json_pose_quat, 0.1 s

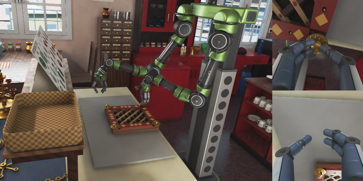R 653 -351 97, -1 0 -100, -99 -13 0, 26, tips 0 -22 145, 12 21 147, -12 21 147. L 366 -137 89, 0 0 -100, 13 -99 0, 11, tips 0 13 144, 12 -14 146, -12 -15 146. Base. Camera 961 1331 808, -31 -87 -37, -95 31 8
{"right": {"position": [0.653, -0.351, 0.097], "rotation": [0.001, 0.752, -0.659, -0.002], "gripper": 0.026, "thumb": [0.000, -0.022, 0.145], "index": [0.012, 0.021, 0.147], "middle": [-0.012, 0.021, 0.147]}, "left": {"position": [0.366, -0.137, 0.089], "rotation": [0.001, 0.998, 0.064, 0.001], "gripper": 0.011, "thumb": [0.000, 0.013, 0.144], "index": [0.012, -0.014, 0.146], "middle": [-0.012, -0.015, 0.146]}, "base": [0.000, 0.000, 0.000]}

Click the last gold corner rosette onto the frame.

{"right": {"gripper": 0.027}, "left": {"position": [0.368, -0.138, 0.087], "gripper": 0.000, "thumb": [0.000, -0.009, 0.133], "index": [0.012, 0.004, 0.138], "middle": [-0.012, 0.005, 0.138]}}
